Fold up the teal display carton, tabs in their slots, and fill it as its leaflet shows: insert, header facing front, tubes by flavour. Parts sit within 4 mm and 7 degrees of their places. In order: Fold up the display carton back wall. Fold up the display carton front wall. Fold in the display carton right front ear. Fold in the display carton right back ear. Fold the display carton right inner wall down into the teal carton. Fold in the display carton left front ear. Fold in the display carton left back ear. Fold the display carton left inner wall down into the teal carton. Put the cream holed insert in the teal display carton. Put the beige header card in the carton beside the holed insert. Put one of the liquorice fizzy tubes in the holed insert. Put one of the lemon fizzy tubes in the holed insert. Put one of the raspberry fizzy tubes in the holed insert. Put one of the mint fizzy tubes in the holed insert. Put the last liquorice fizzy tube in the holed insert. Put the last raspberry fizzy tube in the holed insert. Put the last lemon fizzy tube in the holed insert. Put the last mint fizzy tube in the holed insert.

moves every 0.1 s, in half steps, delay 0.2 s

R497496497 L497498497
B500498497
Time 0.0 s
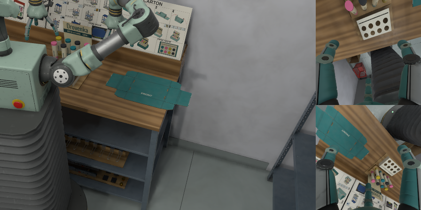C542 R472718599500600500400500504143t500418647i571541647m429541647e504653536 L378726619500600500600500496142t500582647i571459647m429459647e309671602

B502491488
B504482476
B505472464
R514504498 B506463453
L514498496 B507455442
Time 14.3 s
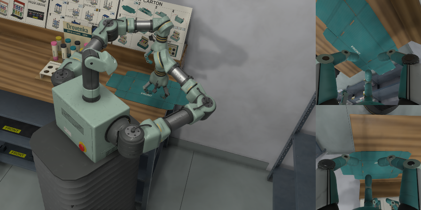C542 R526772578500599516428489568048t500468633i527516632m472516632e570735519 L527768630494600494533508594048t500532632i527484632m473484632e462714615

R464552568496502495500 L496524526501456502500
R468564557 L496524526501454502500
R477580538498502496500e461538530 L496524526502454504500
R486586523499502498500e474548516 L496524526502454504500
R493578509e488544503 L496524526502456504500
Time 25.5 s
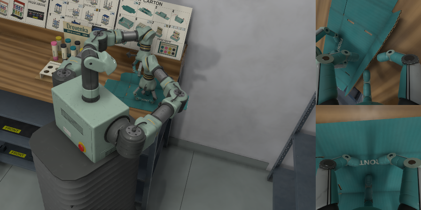C542 R517804598499600498428501569047t500470633i531514633m475516632e548748536 L506791626490589456427523564042t500529631i527484632m484479627e448735623

Ri500507504 L483530451483502507500m490500508
Ri500508504m495501502 L489524459488502503500t500501501m492500505
Rt500498501i499508504 L493522468493502503500m493500504
Rm493503503 L494522476497502503500m494498506
Rt500497502i499509505m491504503 L497514493508502503500m494498507
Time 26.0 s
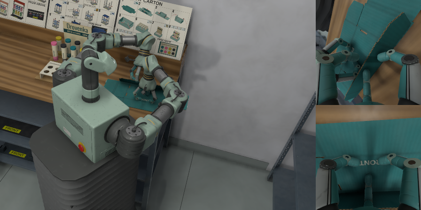C542 R517804597499600498428501569044t500471632i530514632m477513632e548748536 L504793619489585448427528562046t500532633i527484632m476482630e445739623

R502514506i498509504m490505503 L500506509522502499500m493498508
R502506506506502498500m489506503 L504502529533502496500m492498509
R502496504511502495500t500497502i499509504 L511502545541502493500m492498507
R502484499517502495500i501507504m492505503 L521506554543502492500m495499503
R500472491519502494500i501505503 L529514551544502490500m499500501
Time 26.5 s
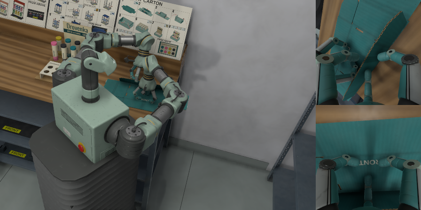C542 R517804598500600501428499569050t500469633i526520634m470517633e549748535 L504794624491592463427519566050t500532633i527484632m469482637e443738624

R500470474517506495500i500504502m503499499 L529522537544502490500m502501498
R495476454512512497500t500501499i500495498m506497498 L525528522544500490500m504502496
R494488426504520500500i500492496m506497498 L517528510541500489500m504502495
R492496407499524503500 L514522503535500489500m503501497
R495500402494526502500 L522514495521500493500
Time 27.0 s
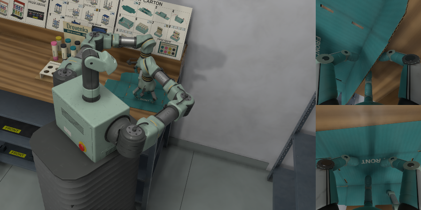C542 R516800592503599512433493574050t500468633i527519634m471517633e557749530 L511800633498600495428502570048t500532633i527484632m471484634e442739624

R494502411494522502500 L536506489
R497508438496516502500 L552504484
R497512462498510501500 L556502482
R499512483 L540502487
hold
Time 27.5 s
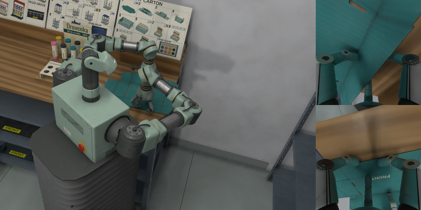C542 R516801575503600509445494583048t500468633i527516632m472516633e564753523 L519803632501600504428498570048t500532633i528484633m472484633e448740622

hold
L498496496
hold
R501498497 L499498494
R504506494500494500500 L493508490502494499500
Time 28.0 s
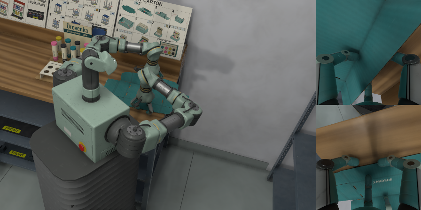C542 R515802575503600508445495584048t500468633i527516632m472516633e564754522 L521803631501600504428498570048t500532633i528484633m472484633e451741622

R506514493501490502500 L485518487502490499500
R506516498 L484516489
R505510507
R505504515 L494508496
R504502520t500499501 Li506500504
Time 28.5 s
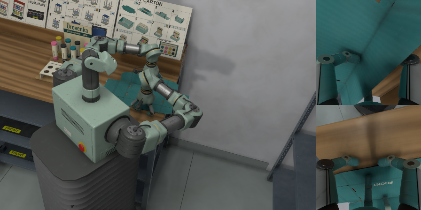C542 R516804575502600509442494581048t500469632i527516632m472516633e564755521 L520805629501600505425498567045t500532633i523484630m472484633e449742622

R503500516 Li507500505
R503500512t500499501 Li508500506
R501498508502500499500t500501501i495500499m503498499 Li510499506
R502494506506500499500t500503500i491499498m506497498 Li511499507
R502490504511500504500i491500498 Li512499507
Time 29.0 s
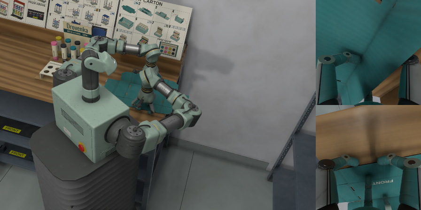C542 R517804577502600508442495581047t500469633i530512632m473515632e563755522 L520805629501600504425498566045t500532633i522485630m472484633e449742622

R501486502518500512500t500499500i498503500m498501501 Li513498507
R501484502522498521500 Li514498507
R501484502524496529500 Li515497507
R502486504523492533500i499505500 Li516497507
R500488504522490536500m499501500 L496510495501500502500i516496507
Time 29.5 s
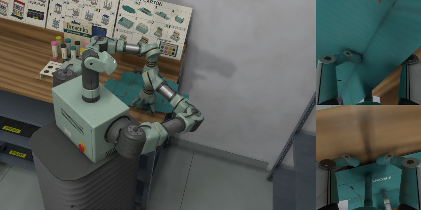C542 R517802578489597521442476578047t500469633i530511632m473515633e567760516 L520804630502600504425498566045t500532633i524486631m472484633e449742622

R501492506519486529500i498506500 Li517495507
R499496507518482521500 Li518494507
R498498505511486510500i496506501
Ri498502500 Li517493507
Rt500499500i499499500 Li516493507
